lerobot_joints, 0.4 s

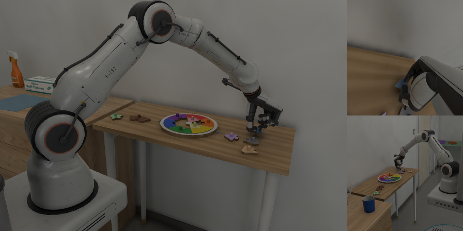R joints 23 41 79 -17 27 7, 775 -299 18, 0 -1 -100, 87 -49 0, 0, tips 24 51 154, 26 79 157, 9 62 96, -14 57 86, -30 57 78. Torso joints 421. Base. Camera -297 -545 469, 80 49 -35, 53 -85 2
{"j1.pos": 23.2, "j2.pos": 41.3, "j3.pos": 78.7, "j4.pos": -16.6, "j5.pos": 26.9, "j6.pos": 6.7, "grip.pos": 0, "thumb_x.pos": 24.4, "thumb_y.pos": 50.5, "thumb_z.pos": 153.7, "index_x.pos": 25.9, "index_y.pos": 79.3, "index_z.pos": 156.8, "middle_x.pos": 9.5, "middle_y.pos": 62.1, "middle_z.pos": 96.5, "ring_x.pos": -13.9, "ring_y.pos": 57.3, "ring_z.pos": 85.7, "little_x.pos": -29.6, "little_y.pos": 57.0, "little_z.pos": 77.6, "t1.pos": 421.1, "forward.pos": 0.0, "left.pos": 0.0, "turn_left.pos": 0.0}

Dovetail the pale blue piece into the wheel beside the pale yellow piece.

{"j1.pos": 20.4, "j2.pos": 35.9, "j3.pos": 82.9, "j4.pos": -24.3, "j5.pos": 29.5, "j6.pos": 16.8, "grip.pos": 0, "thumb_x.pos": 25.1, "thumb_y.pos": 55.9, "thumb_z.pos": 151.2, "index_x.pos": 27.0, "index_y.pos": 72.9, "index_z.pos": 153.8, "middle_x.pos": 9.5, "middle_y.pos": 62.2, "middle_z.pos": 91.1, "ring_x.pos": -14.2, "ring_y.pos": 58.6, "ring_z.pos": 80.5, "little_x.pos": -30.1, "little_y.pos": 58.4, "little_z.pos": 73.6, "t1.pos": 421.1, "forward.pos": 0.0, "left.pos": 0.0, "turn_left.pos": 0.0}
